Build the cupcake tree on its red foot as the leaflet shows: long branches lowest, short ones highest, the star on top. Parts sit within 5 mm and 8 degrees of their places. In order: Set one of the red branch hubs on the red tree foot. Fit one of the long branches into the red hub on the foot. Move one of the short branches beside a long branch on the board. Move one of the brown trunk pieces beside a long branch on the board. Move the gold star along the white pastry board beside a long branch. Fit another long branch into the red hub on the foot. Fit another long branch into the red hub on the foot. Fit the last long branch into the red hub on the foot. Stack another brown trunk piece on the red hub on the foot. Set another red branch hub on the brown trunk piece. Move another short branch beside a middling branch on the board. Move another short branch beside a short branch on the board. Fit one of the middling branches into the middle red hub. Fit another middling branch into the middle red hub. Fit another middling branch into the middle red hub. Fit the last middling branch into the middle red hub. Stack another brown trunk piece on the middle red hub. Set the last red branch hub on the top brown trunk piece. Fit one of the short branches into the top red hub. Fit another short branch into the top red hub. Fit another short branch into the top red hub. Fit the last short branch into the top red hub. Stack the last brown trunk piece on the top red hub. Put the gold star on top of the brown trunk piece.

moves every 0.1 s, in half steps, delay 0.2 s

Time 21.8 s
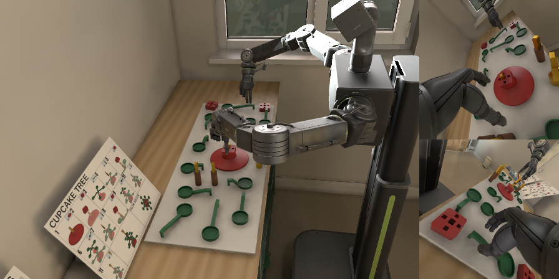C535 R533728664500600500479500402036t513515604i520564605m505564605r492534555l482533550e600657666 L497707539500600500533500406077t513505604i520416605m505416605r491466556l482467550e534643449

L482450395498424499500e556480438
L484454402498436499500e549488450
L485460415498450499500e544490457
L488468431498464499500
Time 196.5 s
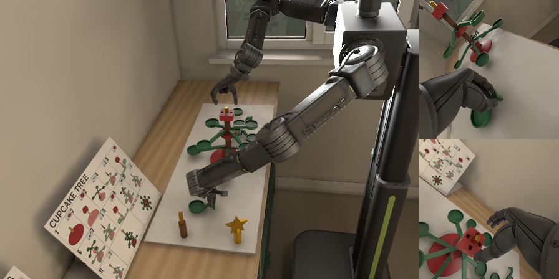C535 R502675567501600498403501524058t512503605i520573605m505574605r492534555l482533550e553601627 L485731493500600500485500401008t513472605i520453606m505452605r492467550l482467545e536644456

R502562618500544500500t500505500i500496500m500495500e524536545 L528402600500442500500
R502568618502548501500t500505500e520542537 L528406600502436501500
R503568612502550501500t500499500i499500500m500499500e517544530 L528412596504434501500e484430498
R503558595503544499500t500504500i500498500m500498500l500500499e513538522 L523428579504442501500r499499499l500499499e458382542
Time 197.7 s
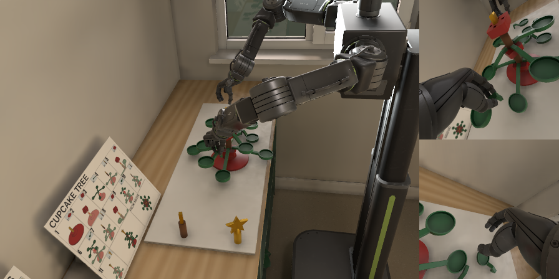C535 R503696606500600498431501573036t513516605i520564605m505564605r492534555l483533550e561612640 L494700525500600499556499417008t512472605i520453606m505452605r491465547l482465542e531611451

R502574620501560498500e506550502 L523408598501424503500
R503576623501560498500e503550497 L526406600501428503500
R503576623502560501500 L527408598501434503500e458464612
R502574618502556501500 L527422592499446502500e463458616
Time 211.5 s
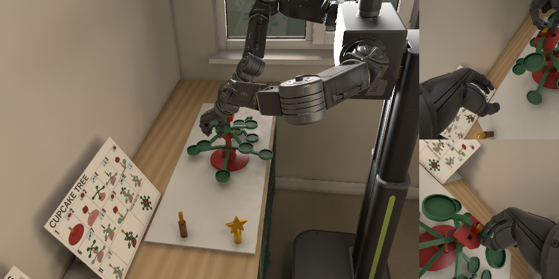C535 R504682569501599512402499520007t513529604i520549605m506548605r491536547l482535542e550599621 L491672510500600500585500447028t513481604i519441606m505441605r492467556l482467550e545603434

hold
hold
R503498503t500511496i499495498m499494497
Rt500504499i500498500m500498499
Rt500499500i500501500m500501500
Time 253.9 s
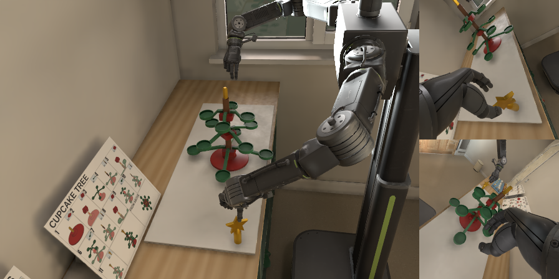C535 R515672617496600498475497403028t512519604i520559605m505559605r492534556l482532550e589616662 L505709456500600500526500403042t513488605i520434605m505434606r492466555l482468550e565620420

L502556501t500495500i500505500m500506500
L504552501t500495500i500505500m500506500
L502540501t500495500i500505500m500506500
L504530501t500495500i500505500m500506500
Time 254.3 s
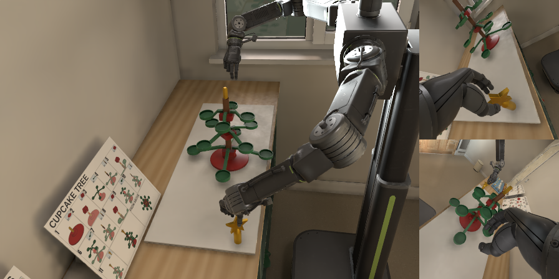C535 R515672617496600498475497403028t512519604i520559605m505559605r492534556l482532550e589616662 L505717456500600500526500403029t513482605i520440605m505441606r492466555l482468550e562623422

Lt500495500i500505500m500506500
Lt500495500i500505500m500506500
L502500501t500494500i500506500m500506500
Lt500494500i500506500m500506500
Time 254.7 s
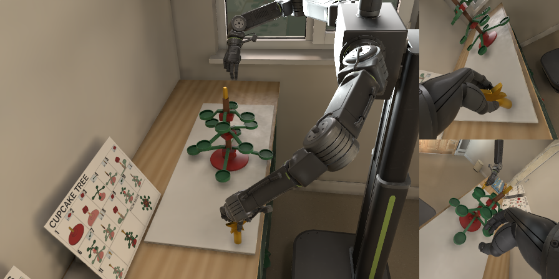C535 R515672617496600498475497403028t512519604i520559605m505559605r492534556l482532550e589616662 L505723457500600500526500403016t513476605i520447606m505449606r492466555l482468550e559627424

Lt500494500i500506500m500506500
Lt499498499i500503500m500502499
Lt500492497i500503498m500503497
L503500499t501485495i499505497m500506496r500500498l500499498
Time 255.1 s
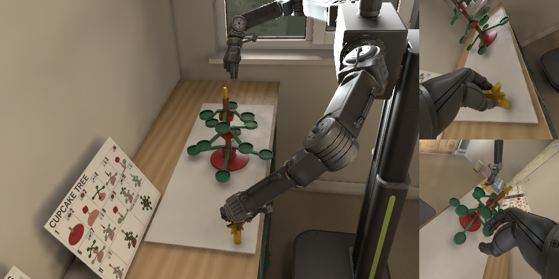C535 R515672617496600498475497403028t512519604i520559605m505559605r492534556l482532550e589616662 L505723457500600500526500403007t513473606i520452606m505454607r492466555l482468550e559627424

Lt502481493i499506497m500508496l501500498
Lt502483494r500500497
Li498507498l501499498
Lm499509495r500500498l501500498
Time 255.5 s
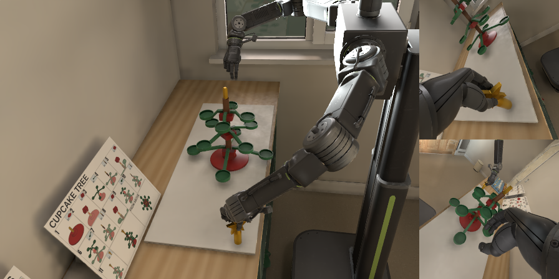C535 R515672617496600498475497403028t512519604i520559605m505559605r492534556l482532550e589616662 L505723456500600500526500403006t513471605i520452605m506454606r492466554l482467548e559627424

L502488505r500500498
L503470510m498509495r500500498l500500498
L500450528500496500500
L500434556500490500500r500500498l500500498
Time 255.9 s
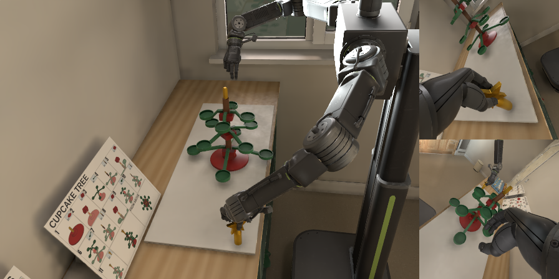C535 R515672617496600498475497403028t512519604i520559605m505559605r492534556l482532550e589616662 L505723457500600500526500403005t514471605i519452606m507454606r492466552l483467546e559627424

L501420584500482500500
L501408605500476500500i499508497r500499498l500499499
L499400617502472501500
L499396621502468501500
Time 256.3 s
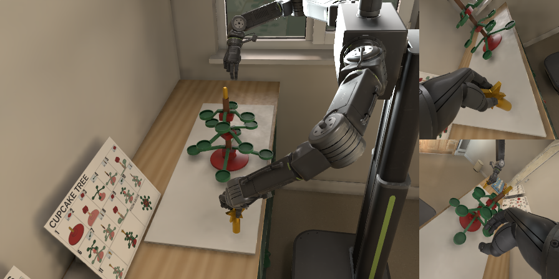C535 R515672616496600498475497403028t512519604i520559605m505559605r492534556l482532550e589616662 L505712466500600499532499405005t514471605i519452606m505454605r492466549l482467544e563620421

L500396624503464499500
L501396622503460499500t500485495m500508497r500499499l500499499
L499398621502458501500
L498398619502456501500e446476531
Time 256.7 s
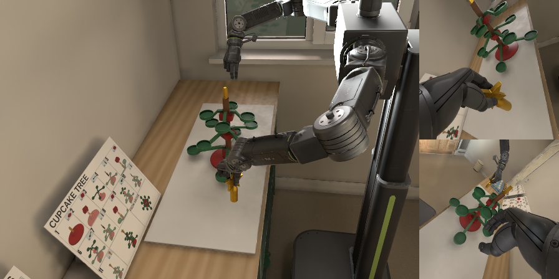C535 R515672617496600498475497403028t512519604i520559605m505559605r492534556l482532550e589616662 L504697483501600499546499411005t514471605i520452606m505454605r492465548l482466544e563617421

L497398621504456501500e435470542
L498398619502454501500
L500398620502454501500
L500400620502454501500
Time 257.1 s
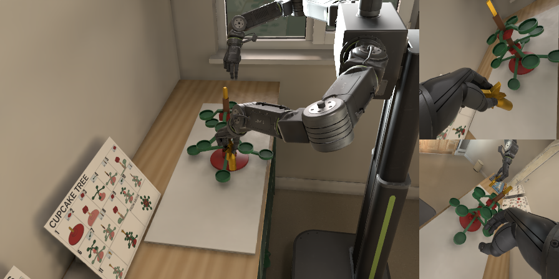C535 R515672617496600498475497403028t512519604i520559605m505559605r492534556l482532550e589616662 L504681503501600499566499425005t513471605i520452605m505454606r492465548l482465543e555613425

L500398620502456501500
L502398620502458501500e415442613
L502398620502460501500e424434623
L502398620501462503500e440408636
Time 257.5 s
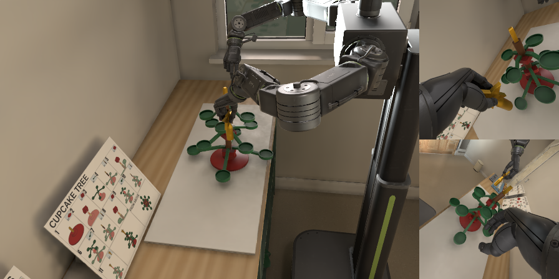C535 R515672617496600498475497403028t512519604i520559605m505559605r492534556l482532550e589616662 L503662526501600500585499447005t513471605i520452605m505454606r492465548l482465543e537604442

L502400618501466503500e463384644
L502406614501470503500e489368643
L504418604500474500500e507378633
L502436591500480500500e516406617
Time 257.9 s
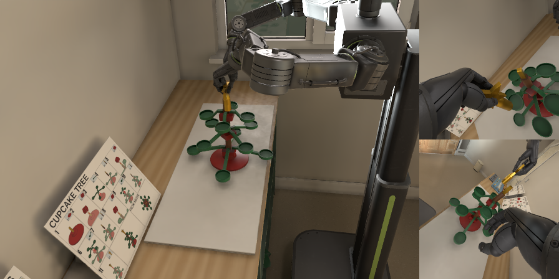C535 R515672617496600498475497403028t512519604i520559605m505559605r492534556l482532550e590617662 L503647544501600501593500464005t513471605i520452605m505454606r492465548l482465543e530593459

L501460571502486501500e516436594
L501486549501490503500e512462569
L500502528e506480545
hold
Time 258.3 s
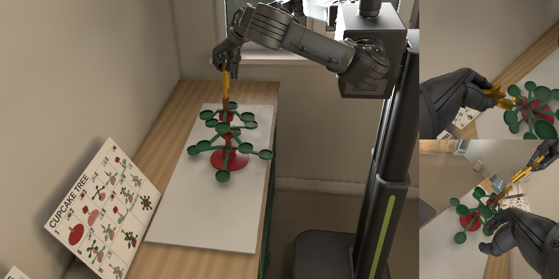C535 R515672617496600498475497403028t512519604i520559605m505559605r492534556l482532550e590616662 L503636561501600501597499477005t513471605i520452605m505454606r492465548l482465543e532573482

hold
hold
hold
Lt502485494i499507497m500509495r499499499
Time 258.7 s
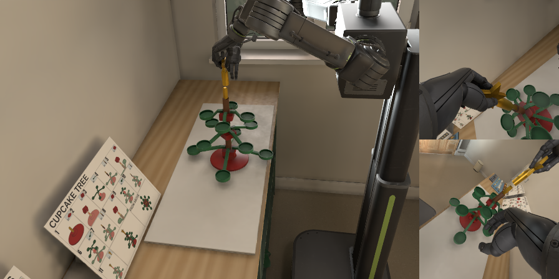C535 R515672617496600498475497403028t512519604i520559605m505559605r492534556l482532550e590616662 L503636564500600501598500479005t513471605i520452605m505454606r492465548l482465543e533572485

hold
L501500496
L502500494
hold
hold
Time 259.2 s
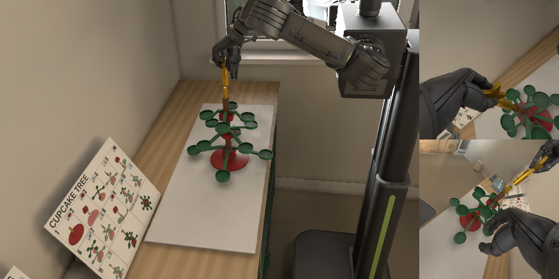C535 R515672617496600498475497403028t512519604i520559605m505559605r492534556l482532550e590616662 L503637564500600501598501479005t514471604i520453605m506454606r491464547l482465543e533572485

hold
hold
L501504498499512502500
L499508497498522506500
L499512497498522506500
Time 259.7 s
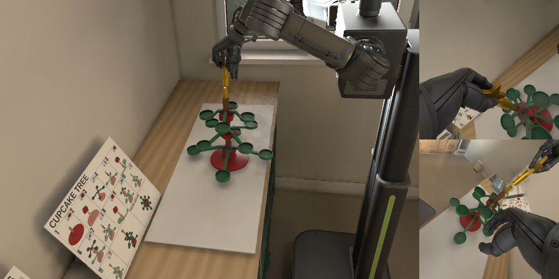C535 R515672617496600498475497403028t512519604i520559605m505559605r492534556l482532550e590616662 L503637564500600501598501479005t514471604i520453605m506454606r491464547l482465543e533572485

L499512497
L501510498
L503508499
L503508497
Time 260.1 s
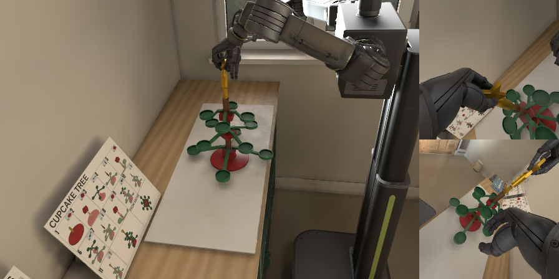C535 R515672617496600498475497403028t512519604i520559605m505559605r492534556l482532550e590616662 L502639564497600500595503468005t514471604i520453605m506454606r491464547l482465543e532574483

L503510497
L503510497
L501508496
hold
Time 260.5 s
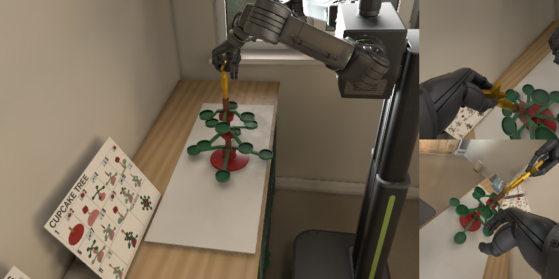C535 R515672617496600498475497403028t512519604i520559605m505559605r492534556l482532550e590616662 L502640564497600500595503468005t514471604i520453605m506454606r491464547l482465543e532575483

hold
L503500497
hold
hold
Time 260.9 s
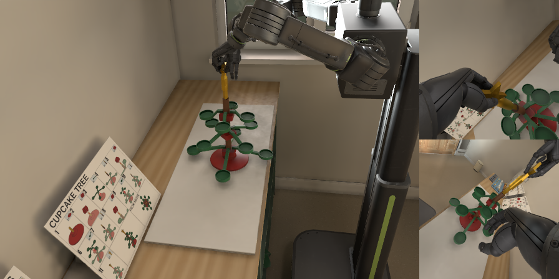C535 R515672617496600498475497403028t512519604i520559605m505559605r492534556l482532550e590616662 L502641564497600500595503468005t514471604i520453605m506454606r491464547l482465543e531575483

L503508497
L501520496
L501530498500498500500
L501536498e491514512
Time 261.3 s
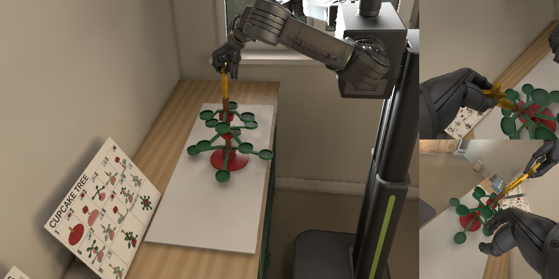C535 R515672617496600498475497403028t512519604i520559605m505559605r492534556l482532550e590616662 L502643564497600500595503468005t514471604i520453605m506454606r491464547l482465543e531576483

L503536499
L503534497
L503524497
L501514496
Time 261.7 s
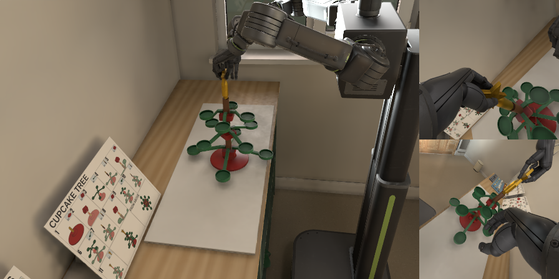C535 R515672617496600498475497403028t512519604i520559605m505559605r492534556l482532550e590616662 L502649564497600500595503469005t514471604i520453605m506454606r491464547l482465543e529578485

L501506496
L503502497500498500500
Li499506498m498509495
hold
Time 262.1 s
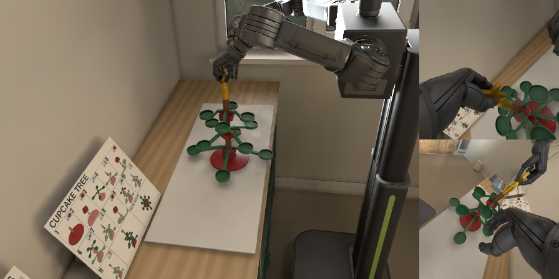C535 R515672617496600498475497403028t512519604i520559605m505559605r492534556l482532550e590616662 L502651564497600500595503469005t514471604i520453605m506454606r491464547l482465543e529579486

hold
Rt500497500i500503500m500504500 L501498496t501488496i499504498m499507496
Rt500491500i500509500m500509500 Lt500496499i500502499m500502499
Rt500486500i500514500m500514500 Lt500501500i500499500m501499500
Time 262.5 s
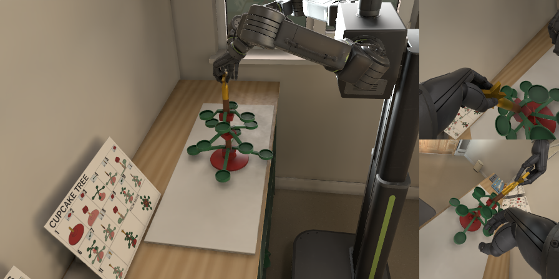C535 R515672617496600498475497403028t512519604i520560605m505560605r492534556l482532550e590616662 L502651564497600499595503470005t514471604i520452605m505455605r491464547l482465543e529579486

Rt500486500i500513500m500513500 Lt500501500i500499500m501499500
Lt500502500i500498500m500498500
Lt500502500i500498500m500498500
L503496499t500506500i500494500m500493500r500501501l500501501
